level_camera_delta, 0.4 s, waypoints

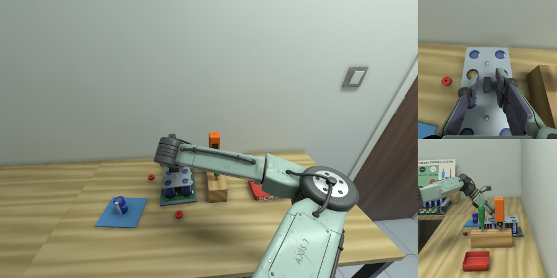R -132 444 543, -10 71 70, 99 0 15, 30. Base. Camera 552, 0 52 85, 100 0 0

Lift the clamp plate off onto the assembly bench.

R500500500500500500477 B500500500
